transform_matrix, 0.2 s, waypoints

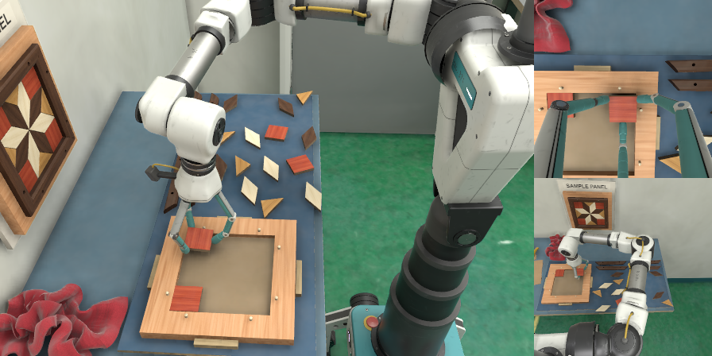R 517 25 48, 13 0 -99, -51 -86 -7, 57, tips 0 -36 199, 31 18 199, -29 17 199. Base. Camera 336 621 799, 4 -72 -70, -100 -4 -2
matrix: 0.851 -0.509 0.129 0.517 -0.513 -0.858 -0.001 0.025 0.111 -0.065 -0.992 0.048; gripper: 0.057; thumb: 0.000 -0.036 0.199; index: 0.031 0.018 0.199; middle: -0.029 0.017 0.199
base: 0.000 0.000 0.000

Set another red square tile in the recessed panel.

matrix: 0.852 -0.506 0.129 0.518 -0.511 -0.860 0.000 0.025 0.111 -0.066 -0.992 0.041; gripper: 0.042; thumb: 0.000 -0.034 0.199; index: 0.028 0.016 0.199; middle: -0.027 0.016 0.199
